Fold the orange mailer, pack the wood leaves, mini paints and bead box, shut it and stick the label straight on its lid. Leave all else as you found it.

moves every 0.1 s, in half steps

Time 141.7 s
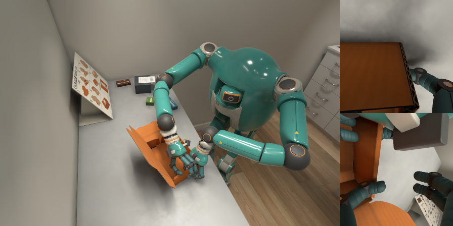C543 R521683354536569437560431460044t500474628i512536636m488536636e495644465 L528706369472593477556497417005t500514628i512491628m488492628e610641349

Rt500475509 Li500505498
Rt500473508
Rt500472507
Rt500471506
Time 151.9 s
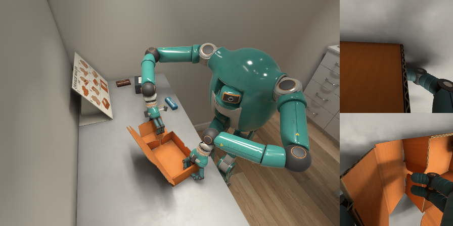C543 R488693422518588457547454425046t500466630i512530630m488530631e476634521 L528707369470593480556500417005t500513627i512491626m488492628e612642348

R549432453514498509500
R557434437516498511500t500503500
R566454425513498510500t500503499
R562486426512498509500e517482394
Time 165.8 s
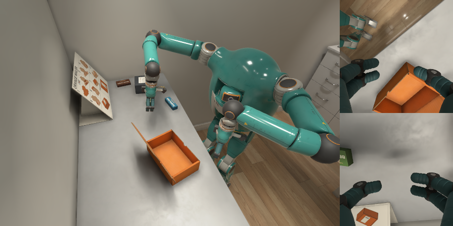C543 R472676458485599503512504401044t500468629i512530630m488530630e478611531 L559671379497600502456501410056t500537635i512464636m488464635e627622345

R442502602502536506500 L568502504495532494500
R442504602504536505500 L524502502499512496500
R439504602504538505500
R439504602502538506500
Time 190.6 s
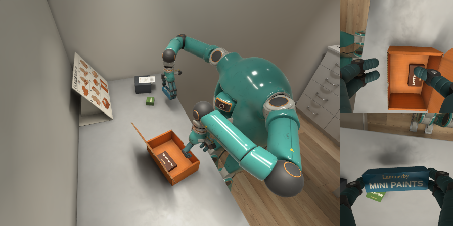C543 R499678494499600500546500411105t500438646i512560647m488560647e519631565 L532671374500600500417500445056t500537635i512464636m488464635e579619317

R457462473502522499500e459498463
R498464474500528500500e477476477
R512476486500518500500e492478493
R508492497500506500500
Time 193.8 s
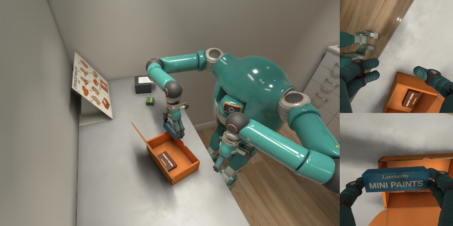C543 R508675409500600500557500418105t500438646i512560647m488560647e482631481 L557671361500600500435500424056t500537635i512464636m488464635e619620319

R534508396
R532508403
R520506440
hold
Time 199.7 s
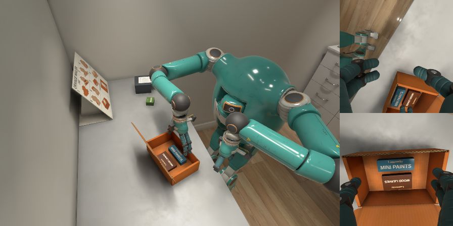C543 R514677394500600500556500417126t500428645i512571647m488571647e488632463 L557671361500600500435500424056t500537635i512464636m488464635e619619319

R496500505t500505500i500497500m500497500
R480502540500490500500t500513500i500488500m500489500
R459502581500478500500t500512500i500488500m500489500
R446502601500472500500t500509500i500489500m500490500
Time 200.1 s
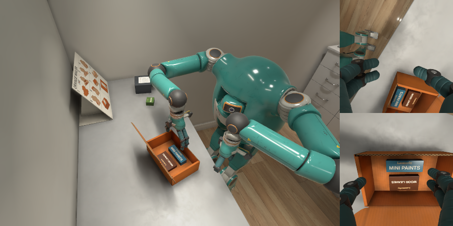C543 R509677403500600500562500422105t500439646i512560647m488561647e484632472 L558671361500600501435500424056t500537635i512464636m488464635e619619319

R444502605500472500500t500506500i500489500m500490500e475494612
R446502604502472499500t500504500i500489500m500489500e484490615
R447502603502472499500t500505500i500490500m500490500e494490615
R447502603500472500500t500506500i500496500m500497500
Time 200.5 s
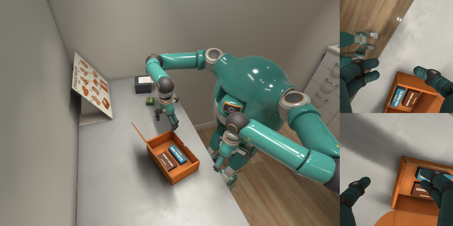C543 R499677423500600499576500435088t500444646i512549647m488551647e480631498 L557671361500600500435500424056t500537635i512464636m488464635e619619319

R450506606502472499500t500508500i500497500m500496500
R453504606502472499500t500498500m500499500
R457502608500472500500t500501501i500494500m500495500
R461502610501472502500t500503500i500499500m500498500
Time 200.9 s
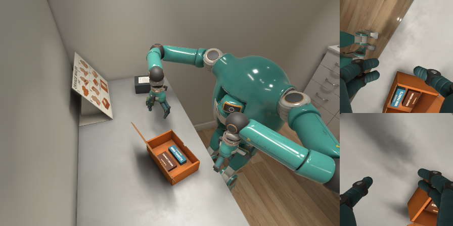C543 R486678449500600499589499454080t500448646i512545647m488546647e485627523 L557671361500600501435500424056t500537635i512464636m488464635e619619319

R465502612501474502500t500502500m500500499
R466502611500474500500t500505500i500498500m500497500
R469502611502474499500t500502500i500501500m500500499
R467502613502472499500t500503500i500499500m500498500
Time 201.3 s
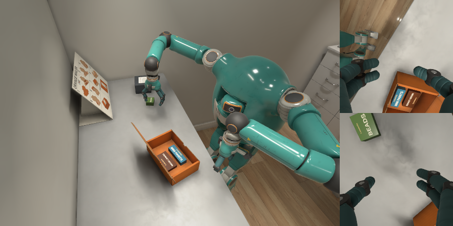C543 R479679473500600500596500473073t500453646i512543647m488544647e497617545 L557671361500600500435500424056t500537635i512464636m488464635e619619319

R467502613500472500500t500501499i500502500m500501500
R469502611500472500500
R471502607500474500500
R480500570501484502500
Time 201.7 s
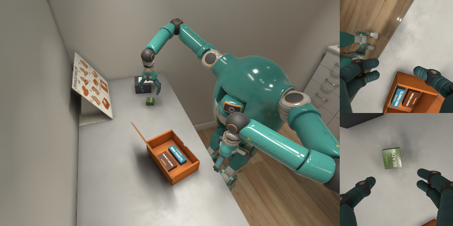C543 R472679497501600500600499493073t500454645i512545647m488545647e513602557 L558671361500600500435500424056t500537635i512464636m488464635e619619319

R492500526501494502500
hold
hold
hold
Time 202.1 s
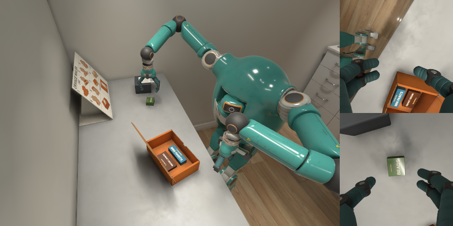C543 R471679500500600500600500495073t500454645i512545647m488545647e515600557 L557671361500600500435500424056t500537635i512464636m488464635e619619319

hold
R500544497500498500500
R502586496
R502590496
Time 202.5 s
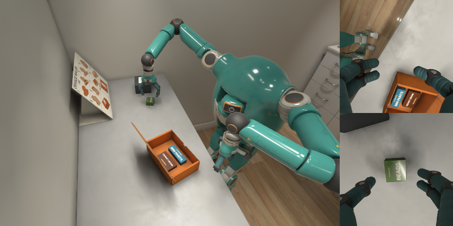C543 R471691500500600500600500496073t500454645i512545647m488545647e512604556 L557671361500600500435500424056t500537635i512464636m488464635e619619319

R502572499
R500554500
R500538500
R500520500
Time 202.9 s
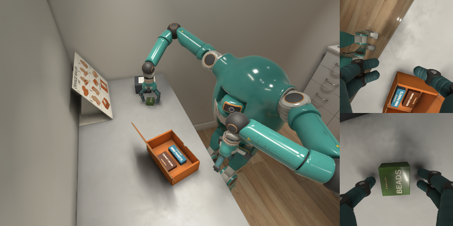C543 R471702499500600500600500496073t500454645i512545647m488545647e508610556 L557671361500600500435500424056t500537635i512464636m488464635e619619319

hold
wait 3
Rt500505500i500496500m500496500
Ri500495500m500495500
Rt500505500m500495500
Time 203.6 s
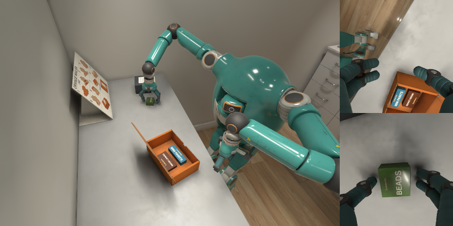C543 R471702500500600500600500496067t500457645i512542647m488542647e508610556 L557671361500600500435500424056t500537635i512464636m488464635e619619319

Rt500505500i500495500m500495500
Rt500505500i500495500m500495500
Rt500505500i500495500m500495500
Rt500505500i500495500m500495500
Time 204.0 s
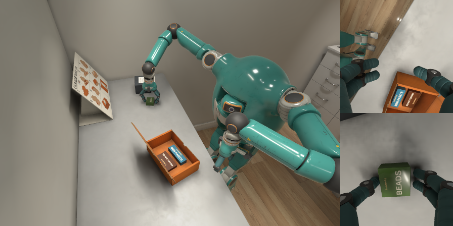C543 R471702500500600500600500496056t500463645i512537647m488537647e508610556 L557671361500600500435500424056t500537635i512464636m488464635e619619319

Rt500505500i500495500m500495500
Rt500505500i500495500m500495500
Rt500505500i500495500m500495500
Rt500499500i500495500m500499500
Rt500503499i500498499m500498499
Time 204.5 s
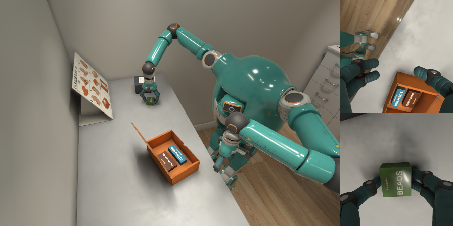C543 R471702500500600500600500496047t500467646i512531647m488532647e508610556 L557671361500600500435500424056t500537635i512464636m488464635e619619319

Rt500507499i500496499m500495499
Rt500512498i500494499m500493499
Ri500493499m500493499
Ri500492499m500491499
Ri500491498
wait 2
R500446500
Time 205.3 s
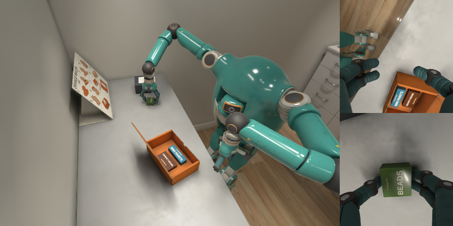C543 R471701500500600500600500496045t500469645i512531647m488531647e508610556 L557671361500600500435500424056t500537635i512464636m488464635e619619319

R501396494
R509388466500508500500
R518412434499516498500
R522446406500522500500e452544473
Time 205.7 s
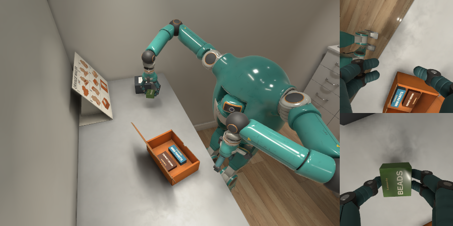C543 R474679490500600500599500488045t500469645i512531647m488531647e510605555 L558671361500600500435500424056t500537635i512464636m488464635e619619319

R528478388502526499500e427566450
R531494379502528499500e417570427
R531498379500528500500
R533498377498530501500
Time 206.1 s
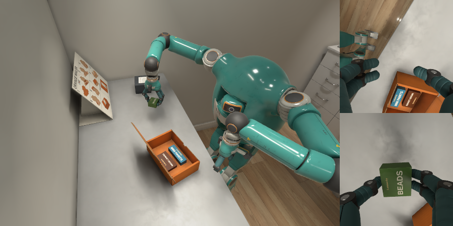C543 R480677467500600500596500471045t500469645i512531647m488531647e493619541 L557671361500600500435500424056t500537635i512464636m488464635e619619319

R532500380500530500500
R532500380500530500500
R533500377497530500500
R532500380497528500500
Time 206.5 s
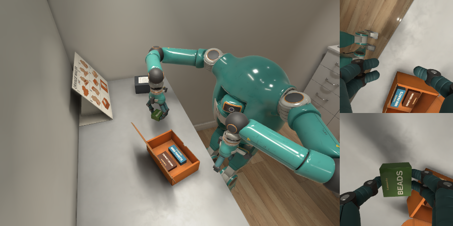C543 R487677441500600500587500450044t500469645i512531647m488531647e482629515 L557671361500600500435500424056t500537635i512464636m488464635e619619319

R532498380500528500500
R532498380500530500500e493506372
R532500380500530500500e504500376
R532500380498528501500
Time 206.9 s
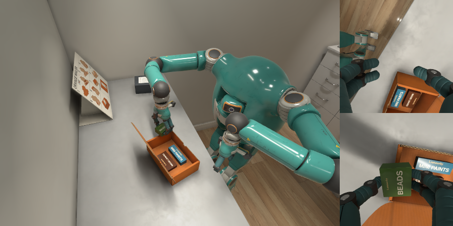C543 R494677415501600501573500432044t500469645i512531647m488531647e481632487 L557671361500600500435500424056t500537635i512464636m488464635e619620319

R532498380498528501500
R532498380498528501500
R529498390498526501500
R520500430498516501500
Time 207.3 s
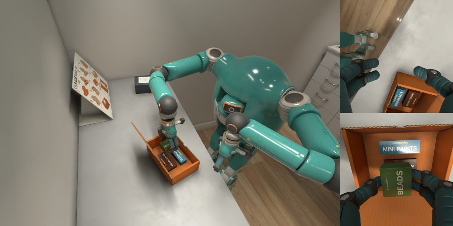C543 R502677387500600501557501418044t500469645i512531647m488531647e489631462 L558671361500600500435500424056t500537635i512464636m488464635e619619319

R506500478497506500500
R498500501
hold
hold
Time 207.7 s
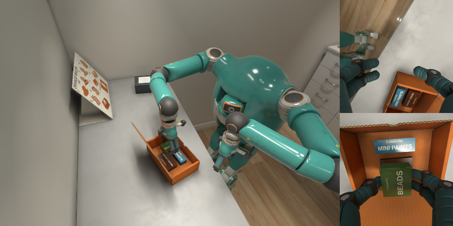C543 R502677387500600499556499417044t500469645i512531647m488531647e490631459 L557671361500600500435500424056t500537635i512464636m488464635e619619319

hold
R496540498
R492576496
R495584496
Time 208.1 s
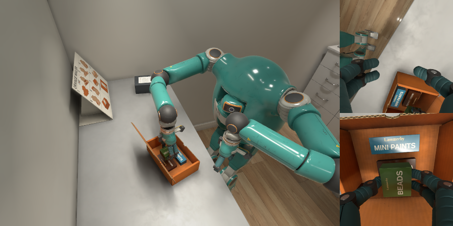C543 R501687386500600500556499417044t500469645i512531647m488531647e490636460 L557671361500600500435500424056t500537635i512464636m488464635e619620319

R499564498
R500548500
R500534500
R500518500
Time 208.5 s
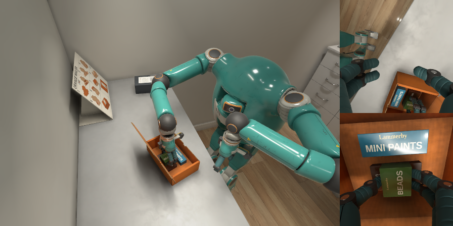C543 R501697386500600499556499417044t500469645i512531647m488531647e491642460 L557671361500600500435500424056t500537635i512464636m488464635e619619319

hold
hold
R500500500
hold
hold
hold
R500500500
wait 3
Ri500493499m500492498
R500502500t500505499i500497499m500496499
Rt500499500i500501500m500501500
R500504500t500498500i500501500m500502500
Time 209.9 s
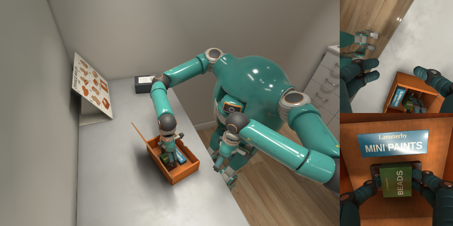C543 R501696386500600499556499417047t500468645i512532647m488532647e491642460 L557671361500600500435500424056t500537635i512464636m488464635e619619319

Rt500497500i500502500m500503500
Rt500497500i500504500m500504500
Rt500492500i500508500m500507500
Rt500494500i500506500
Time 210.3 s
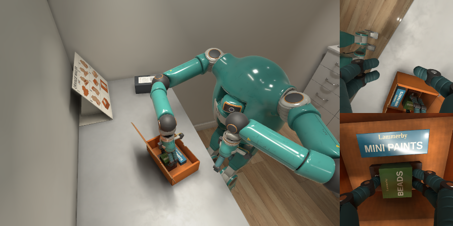C543 R501697386500600499556499417058t500462646i512537647m488537647e491642460 L557671361500600500435500424056t500537635i512464636m488464635e619619319

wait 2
Rt500499500
hold
R500498500
R500474500
R500438500
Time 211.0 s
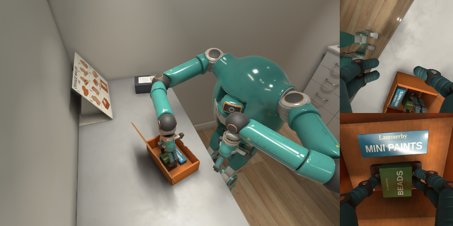C543 R501695386500600499556499417063t500459645i512539647m488540647e491641460 L557671361500600500435500424056t500537635i512464636m488464635e619620319

R500412500
R500408500
R500434500
R500470500
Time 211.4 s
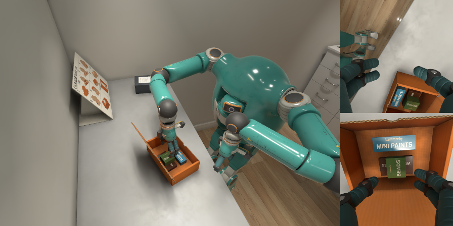C543 R501677386500600499556499417063t500459645i512539647m488540647e490632459 L558671361500600500435500424056t500537635i512464636m488464635e619619319

R500496500503500500500
hold
hold
Lt500502502i500498502m500497502
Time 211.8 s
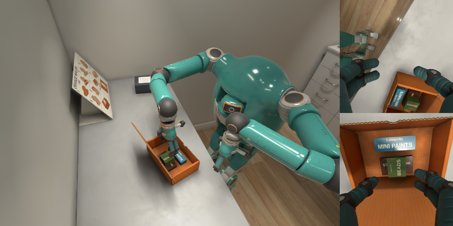C543 R501677386500600500556500417063t500459645i512539647m488540647e490632458 L557671361500600500435500424056t500537635i512464636m488464636e619619319

Lt500508507i500488508m500488508
Lt500525511i500475511m500475511
Lt500529509i500470508m500470509
Lt500526503i500476502m500475503
